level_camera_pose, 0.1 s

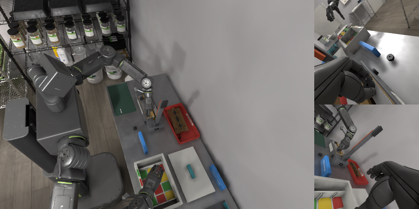R 41 936 267, 17 89 42, 34 -45 83, 81, tips 13 -11 103, 18 89 104, 3 89 105, -11 90 102, -24 88 86. L 2 1043 713, -1 100 0, -15 0 99, 15, tips 14 -26 104, 19 -53 106, 4 -55 104, -8 -36 47, -18 -35 43. Base. Camera 1978, 5 80 59, 100 -7 0
R510734317517589542534455583081t500500500i500500500m500500500r500500500l500500500 L501761428499600500485500599015t500500500i500500500m500500500r500500500l500500500 B500500500

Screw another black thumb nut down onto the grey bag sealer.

L501761428500600501516499599000t500475490i498519492m500508497l501501501
